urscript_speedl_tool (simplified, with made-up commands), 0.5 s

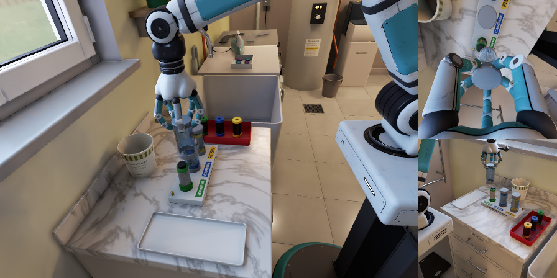R -103 347 566, 1 100 0, 65 -1 -76, 50, tips 0 -33 146, 31 -10 145, 19 26 145, -20 27 145, -32 -10 146. Base. Camera 650, -5 59 81, 100 8 0

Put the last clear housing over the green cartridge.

speedl(in_tool([-0.022, -0.044, 0.050, 0.01, 0.00, -1.07]), a=5)
rq_move(199)
set_thumb([0.000, 0.000, 0.000])
set_index([0.000, 0.000, 0.000])
set_middle([0.000, 0.000, 0.000])
set_ring([0.000, 0.000, 0.000])
set_little([0.000, 0.000, 0.000])
set_base([0.000, 0.000, 0.000])
